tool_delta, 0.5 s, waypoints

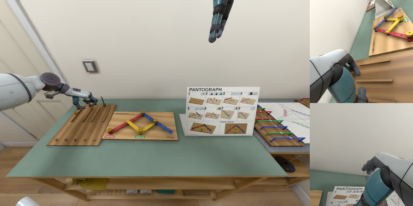R 208 42 433, 0 100 0, 45 0 89, 119, tips 21 -14 152, 30 130 154, 6 130 155. L -471 490 552, 1 100 1, -88 1 -48, 21, tips 24 -30 133, 25 -87 135, 9 -54 92. Base. Camera 568, 0 63 77, 100 0 0

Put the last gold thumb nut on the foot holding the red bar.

R500500499500500500500t500500500i500500500m500500500 L446584504501500412499t500500500i500500500m500500500 B500500500
